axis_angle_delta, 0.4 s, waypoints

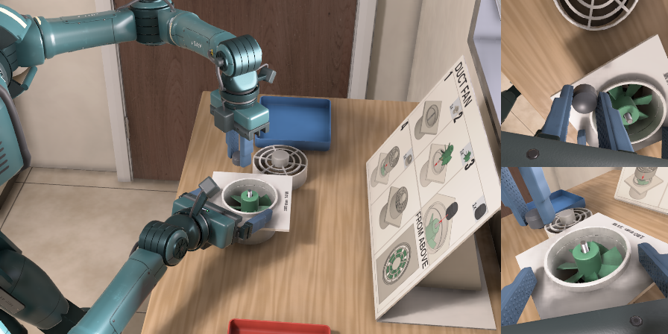R 504 38 79, 52 81 -28, 84 -54 0, 110. L 503 135 113, 0 1 -100, 66 -75 0, 25. Base. Camera 546 -974 941, -2 79 -61, 100 3 1

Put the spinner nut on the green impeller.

right position: 0.1 -0.2 -1.6; rotation: -0.78 0.57 -0.26 2.9
left position: 2.1 -6.5 0.0; rotation: -0.01 0.00 1.00 28.4; gripper: 0.0
base: 0.0 0.0 0.0
